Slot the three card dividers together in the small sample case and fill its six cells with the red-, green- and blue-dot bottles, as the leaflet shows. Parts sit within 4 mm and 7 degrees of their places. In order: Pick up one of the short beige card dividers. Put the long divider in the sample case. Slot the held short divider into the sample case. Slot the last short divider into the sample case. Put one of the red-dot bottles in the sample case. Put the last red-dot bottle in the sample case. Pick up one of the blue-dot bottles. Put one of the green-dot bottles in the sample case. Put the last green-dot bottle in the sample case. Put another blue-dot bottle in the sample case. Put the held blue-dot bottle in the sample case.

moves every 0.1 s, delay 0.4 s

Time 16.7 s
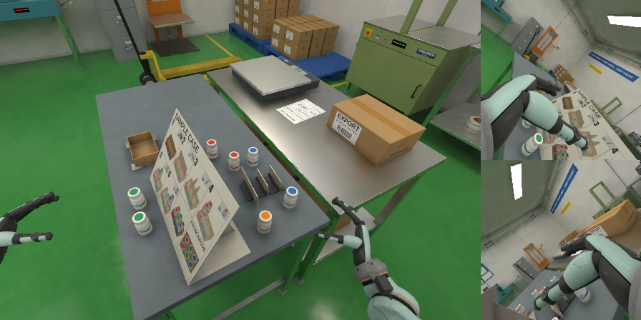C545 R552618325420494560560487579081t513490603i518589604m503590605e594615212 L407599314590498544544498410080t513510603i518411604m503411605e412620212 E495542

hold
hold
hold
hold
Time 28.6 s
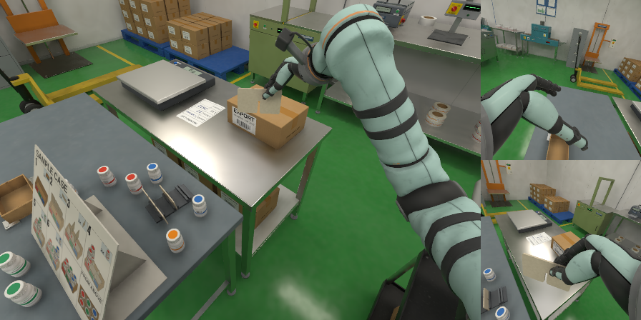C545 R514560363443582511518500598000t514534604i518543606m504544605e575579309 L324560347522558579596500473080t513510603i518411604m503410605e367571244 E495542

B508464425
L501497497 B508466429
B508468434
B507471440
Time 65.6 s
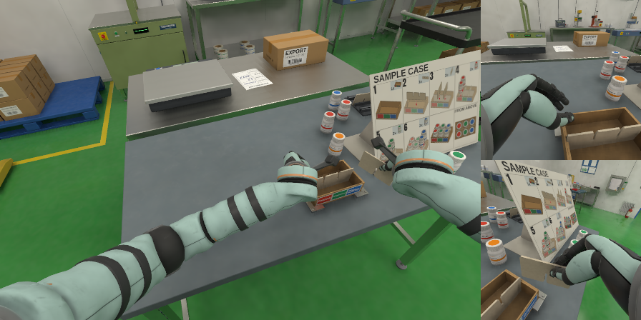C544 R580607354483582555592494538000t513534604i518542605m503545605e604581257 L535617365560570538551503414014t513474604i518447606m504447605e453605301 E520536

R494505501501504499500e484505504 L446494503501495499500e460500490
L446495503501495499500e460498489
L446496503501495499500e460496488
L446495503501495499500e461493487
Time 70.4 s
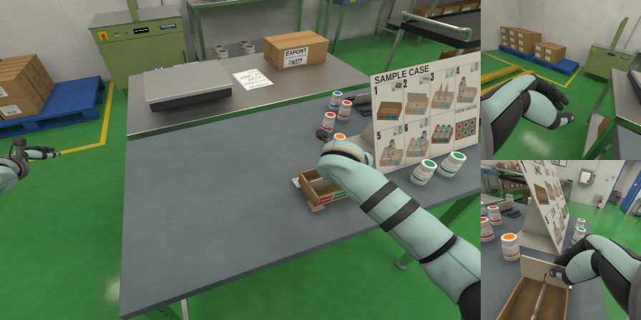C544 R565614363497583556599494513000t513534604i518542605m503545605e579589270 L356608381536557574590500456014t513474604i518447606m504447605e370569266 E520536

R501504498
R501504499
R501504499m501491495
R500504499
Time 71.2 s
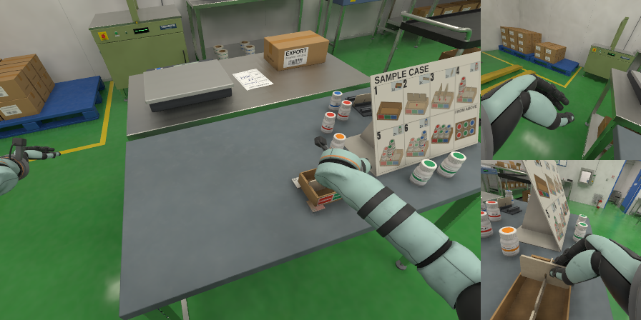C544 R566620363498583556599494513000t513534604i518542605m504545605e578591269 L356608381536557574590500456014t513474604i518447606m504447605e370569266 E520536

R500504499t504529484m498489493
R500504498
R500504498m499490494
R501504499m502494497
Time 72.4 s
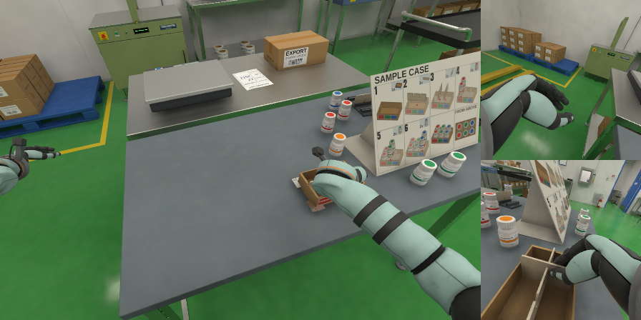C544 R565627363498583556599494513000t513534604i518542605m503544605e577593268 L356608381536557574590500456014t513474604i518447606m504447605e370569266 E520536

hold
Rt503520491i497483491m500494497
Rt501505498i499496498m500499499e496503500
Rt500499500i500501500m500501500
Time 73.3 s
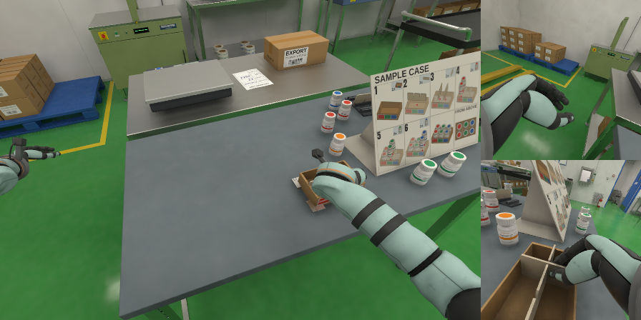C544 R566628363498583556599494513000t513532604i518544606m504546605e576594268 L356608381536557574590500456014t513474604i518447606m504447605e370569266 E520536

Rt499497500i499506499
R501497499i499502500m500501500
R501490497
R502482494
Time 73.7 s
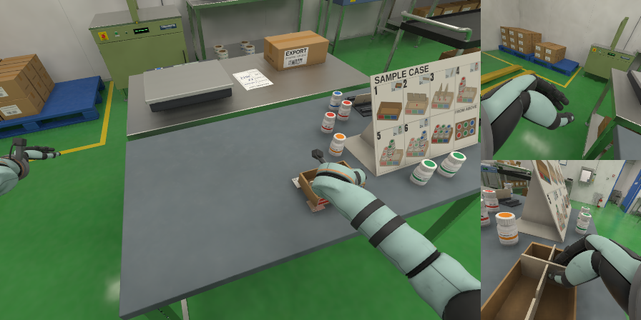C544 R566629363498583556599494513009t513528604i519549606m504551605e575595267 L356608381536557574590500456014t513474604i518447606m504447605e370569266 E520536

R505478490500499500500
R508475486500498500500
R514471479501497501500
R521471471502496501500e527508479
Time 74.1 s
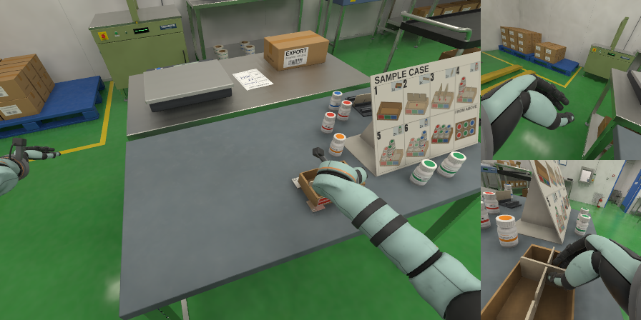C544 R566627363497583556599494513014t513526604i518553606m504552605e576595267 L356608381536557574590500456014t513474604i518447606m504447605e370569266 E520536

R526473465502497501500e531508474
R529477463503498502500e530508470
R532482464506499503500e530508466
R534486465508501503500e531506462
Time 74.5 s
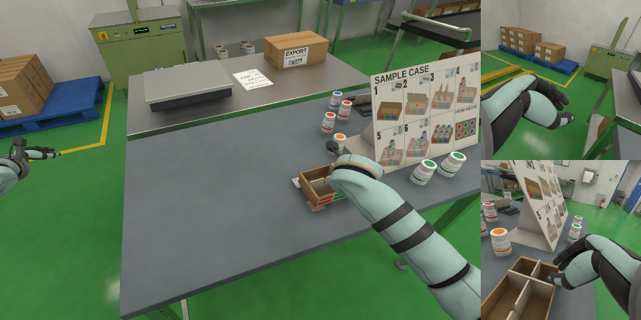C544 R570615355494582557598495517014t512526604i518553606m504552605e582597263 L356608381536557574590500456014t513474604i518447606m504447605e371569266 E520536

R534496463510503503500e527508455
R533503462513505504500e515516447
R529506464513506504500e501522448
R523506469512506503500e497519455
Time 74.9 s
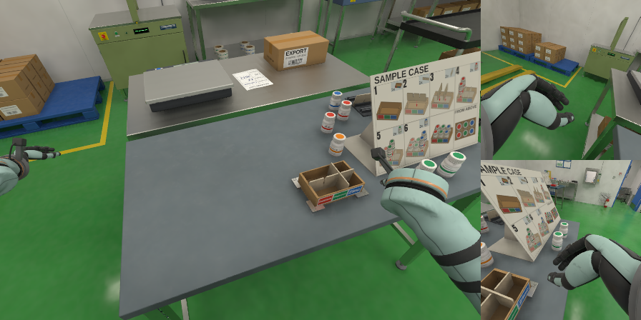C544 R583606340490577563598497519014t512526604i518553606m504552605e595601249 L356608381536557574590500456014t513474604i518447606m504447605e370569266 E520536

R516505477510505502500e494514467
R511504485507504501500e490512478
R506502493e492507490
hold
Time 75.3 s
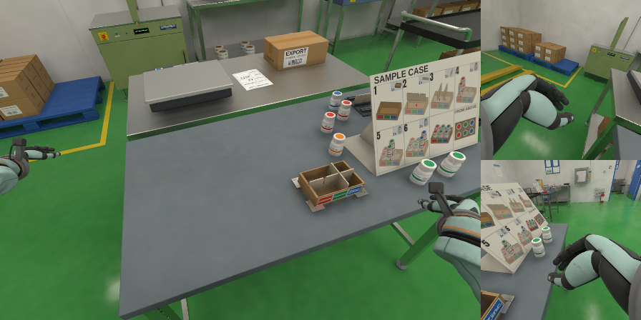C544 R596607325491564576599499512014t512526604i518553606m504552605e602607227 L356608381536557574590500456014t513474604i518447606m504447605e370569266 E520536

R501499499
hold
hold
B503493494
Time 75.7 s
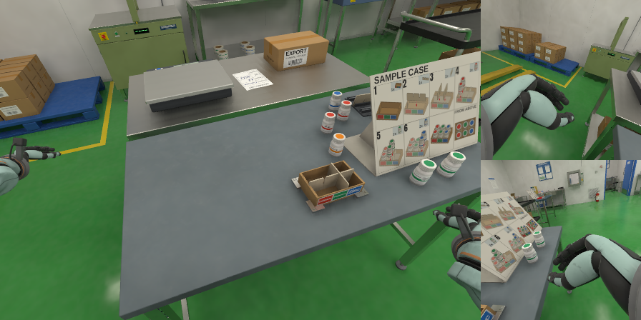C544 R600608320494558582600500508014t512526604i518553606m504552605e599612217 L356608381536557574590500456014t513474604i518447606m504447605e370569266 E520536

B508482484
B512470473
B516459463
B520451456
B522446452
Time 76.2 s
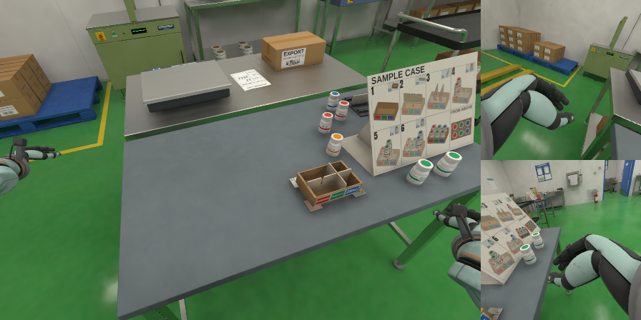C544 R601607320494558582600499507014t512526604i518553606m504552605e601612218 L357609381537557574590499456014t513474604i518447606m504447605e371569266 E520536

B522444450
L498499497500500500500 B521444450
L499498497 B519449454
B517457461
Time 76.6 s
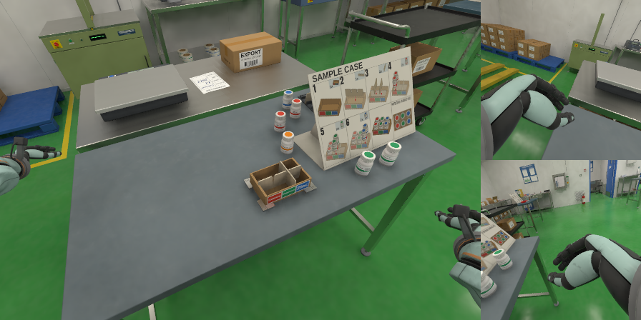C544 R601608320494558581600500507014t512526604i518553606m504552605e597612218 L357608381536557574590500456014t513474604i518447606m504447605e366569263 E520536

B514467470
B509479481
B504491492
B507500494
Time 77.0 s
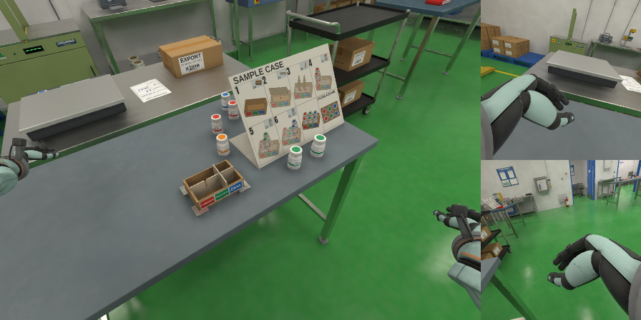C544 R599608320494558581600500508014t512526604i518553606m504552605e595612218 L356608380536558573590500456014t513474604i518447606m504447605e366569264 E520536

B517504487
B530506478
B541508470
R505504505 B550510464
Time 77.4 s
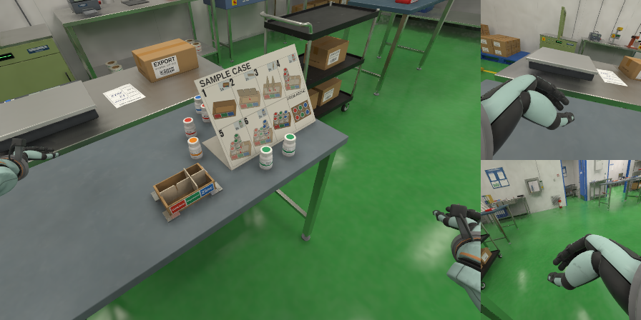C544 R599608320494557582600500508014t512526604i518553606m504552605e598612217 L355608381536557574590500456014t513474604i518447606m504447605e369569266 E520536

B557510459
B560511455
B561511454
B560510456
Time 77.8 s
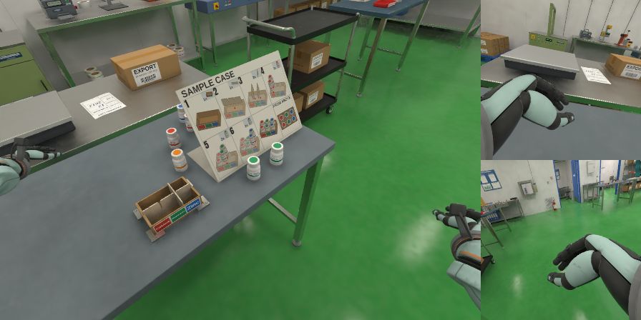C543 R600608321494557582600500507014t512526604i518553606m504552605e600612219 L357608382536557574590500456014t513474604i518447606m504447605e371569269 E520536

B555509460
B548509464
B538507471
B527505480
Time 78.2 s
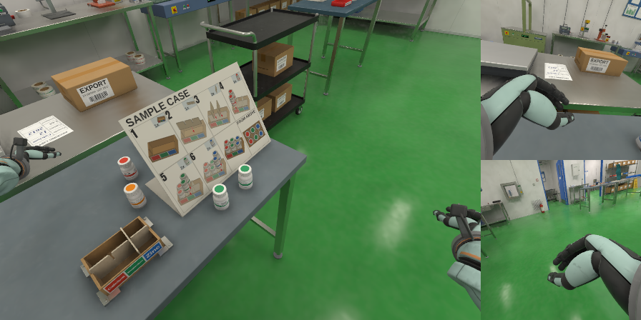C544 R600608320494558581600500507014t512526604i518553606m504552605e599612215 L357609381536557573590500456014t513474604i518447606m504447605e370569261 E520536

B515503489
hold
hold
hold
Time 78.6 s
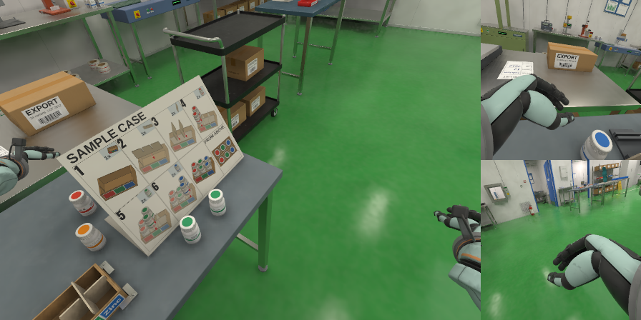C544 R600608319494558581600500508014t512526604i518553606m504552605e599612214 L356609380536558573590500456014t513474604i518447606m504447605e369569261 E520536

hold
hold
hold
hold
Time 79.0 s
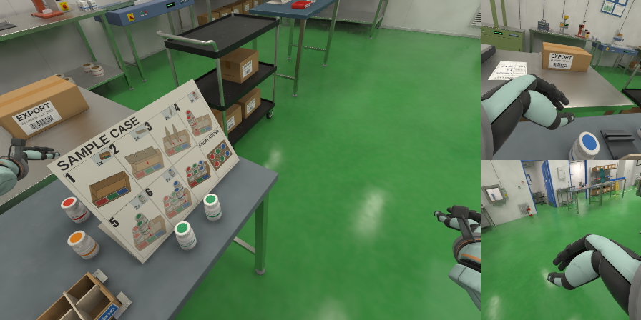C544 R600608320494557582600500507014t512526604i518553606m504552605e599612217 L356608381536557574590500456014t513474604i518447606m504447605e370569266 E520536

hold
hold
hold
L510499503498502501500t500504500i500496500m500496500
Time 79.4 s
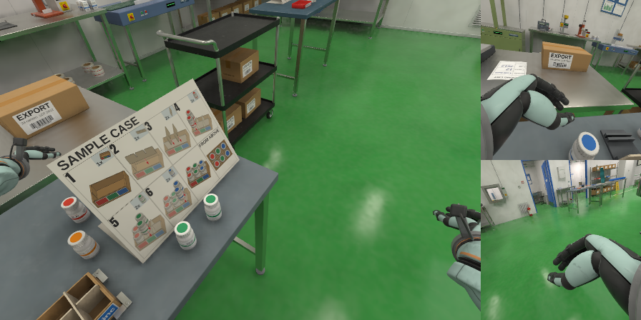C544 R600608320494558581600500507014t512526604i518553606m504552605e599612216 L356608381536557573590500456014t513474604i518447606m504447605e370569266 E520536

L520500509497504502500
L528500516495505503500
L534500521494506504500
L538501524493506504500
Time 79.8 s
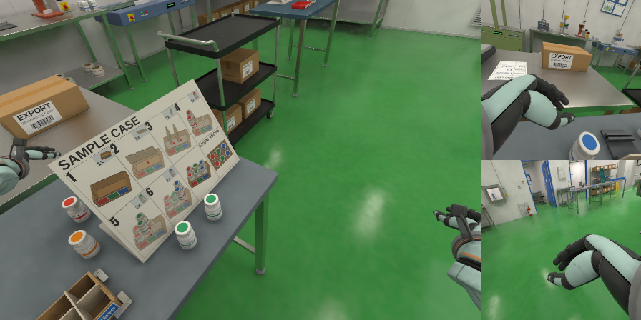C544 R600608320494558582600500507014t512526604i518553606m504552605e599612217 L357609381536558573590500456014t513474604i518447606m504447605e370569266 E520536

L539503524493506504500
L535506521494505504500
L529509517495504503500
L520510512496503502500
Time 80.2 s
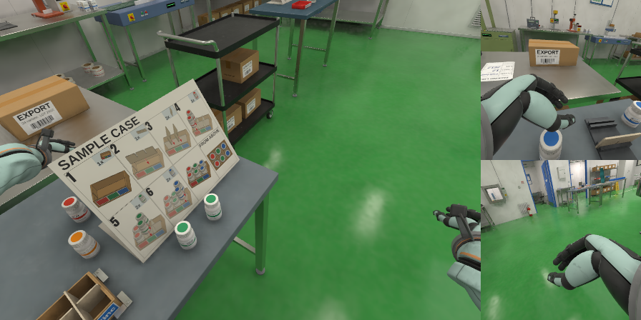C544 R600608320494558581600500507014t512526604i518553606m504552605e599612217 L370610389539565565586500448021t512478604i518444606m504443605e373568274 E520536

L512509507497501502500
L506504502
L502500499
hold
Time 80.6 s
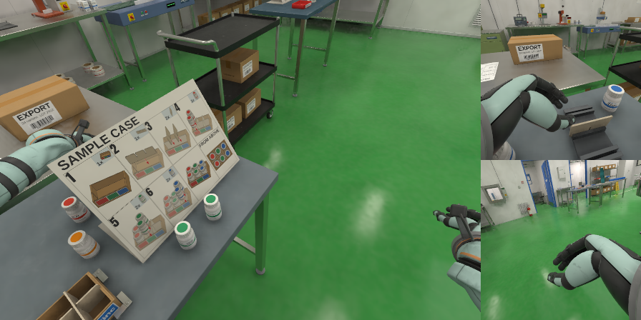C544 R600608320494558581600500507014t512526604i518553606m504552605e599612216 L384614398540573556582500443021t512478604i518443606m504443605e379572285 E520536

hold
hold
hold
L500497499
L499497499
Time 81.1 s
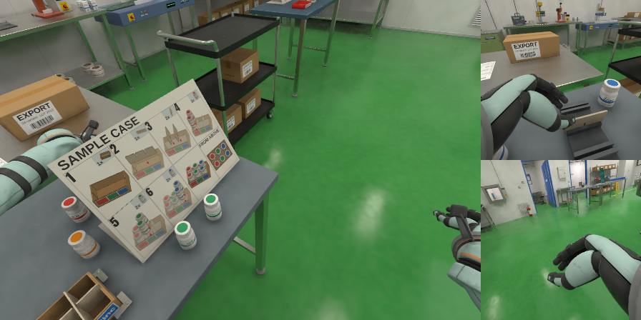C544 R600608320494558581600500507014t512526604i518553606m504552605e599612216 L386617399539574555582500442021t512478604i518443606m504443605e382574288 E520536

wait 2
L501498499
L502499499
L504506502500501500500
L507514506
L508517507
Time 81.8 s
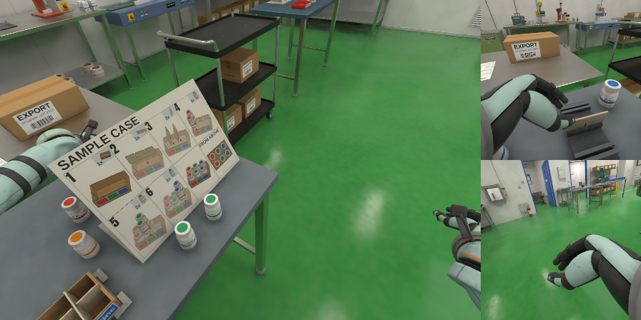C544 R600608320494558582600500507014t512526604i518553606m504552605e599612216 L385617399539574555582500442021t512478604i518443606m504443605e382574288 E520536

L508515507500500501500t500497500i500504500m500502500
L506512505t500495500i500506500m500505500
L505510504i500506500
L504505502t500496500i500506500m500505500
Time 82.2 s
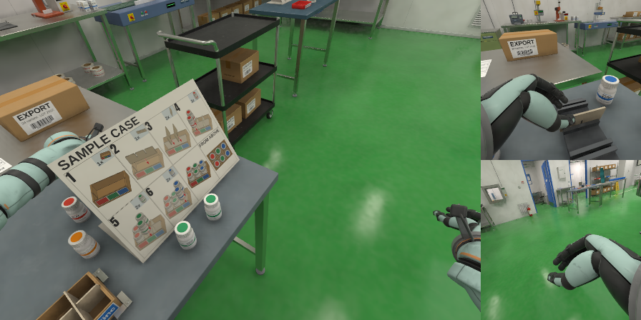C544 R600608320494558581600500507014t512526604i518553606m504552605e599612217 L388621402539574554581500442021t512478604i518443606m504443605e384577290 E520536

Lt500496500i500506500m500505500
Li500506499m500505500
L500498498t500496500i500507499m500505500
Lt500496500m500505500
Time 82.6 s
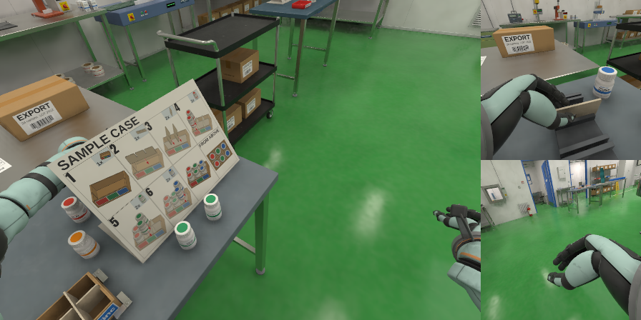C544 R600608320494558581600500507014t512526604i518553606m504552605e599612216 L390628404539575554581500441012t513473604i518449606m504448605e389581293 E520536

Lt500496500m500505500
L501498499t500495499i499503499m500502499
Lt502482492i498511494m500505496
Lt504471485i498519490m500509494
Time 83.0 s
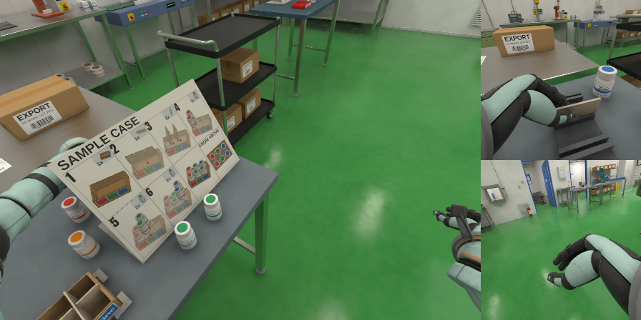C544 R600608320494558582600500507014t512526604i518553606m504552605e599612216 L390628404539575554581500442002t513470604i518456605m504454605e389582293 E520536

Lt505469482i498521488m501511494
Li499522488
Lm501511494
R502497498 L501496499i498522488m498511494
R509490495 L501491499
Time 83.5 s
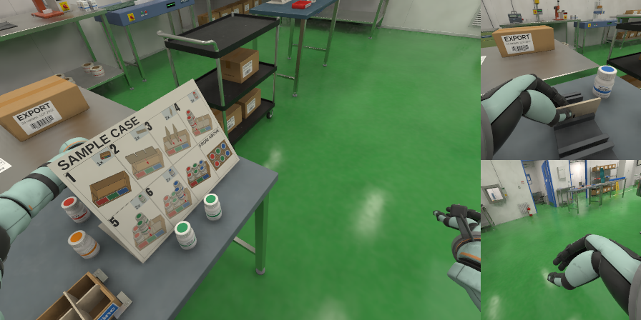C544 R600608320494558581600500507014t512526604i518553606m504552605e599612216 L390628404539575554581500442000t512467604i517458605m503455605e389582293 E520536

R517482491500501500500 L500485498
R527475485e515489492 L500482498
R535473481501502500500e520484486 L500481498500501500500
R539480480e520483481 L499476496500504500500e491483498
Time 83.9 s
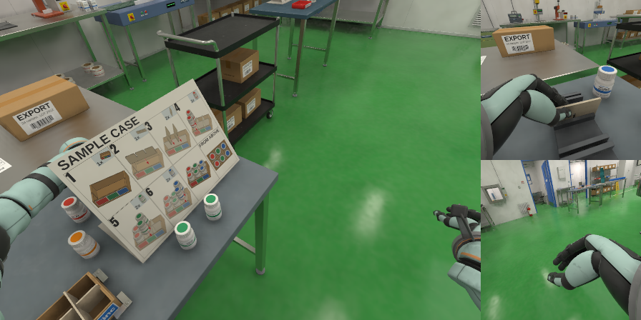C544 R600608320494558582600500507014t512526604i518553606m504552605e599612216 L390628404539575554581500442000t513466604i517458605m508456604e389582293 E520536

R538490481500502500500e517485477 L495469494500506500500e486476495
R529499485 L491463490500507500500e484471492
R520504489 L489457487501507500500e483467489
R510503494 L492457488500505500500e486467489
